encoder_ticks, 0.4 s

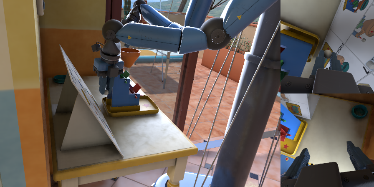R joints 58 4 111 38 -107 -72, 390 -465 235, 52 27 -81, 46 -89 0, 94. L joints -29 30 61 8 -84 130, 556 -85 137, 4 -18 -98, 98 20 1, 17. Torso joints 815. Base. Camera 757 700 471, -37 -84 -39, -93 36 9
2709,2089,3306,2478,835,1231,94,1716,2394,2744,2138,1088,3530,17,815,0,0,2048

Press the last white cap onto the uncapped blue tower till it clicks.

2709,2089,3306,2478,835,1231,94,1700,2456,2773,2158,966,3370,8,815,0,0,2048
